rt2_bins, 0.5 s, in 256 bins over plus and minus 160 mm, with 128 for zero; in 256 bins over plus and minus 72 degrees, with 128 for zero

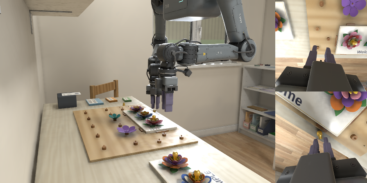R 118 -145 31, 0 0 -100, 72 -69 0, 17. L 252 250 142, 0 0 -100, -18 -98 0, 26. Base. Camera 657 1015 381, -34 -92 -20, -94 35 -1

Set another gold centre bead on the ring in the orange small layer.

0 128 128 118 128 128 128 255 128 128 128 128 128 128 185 128 128 128
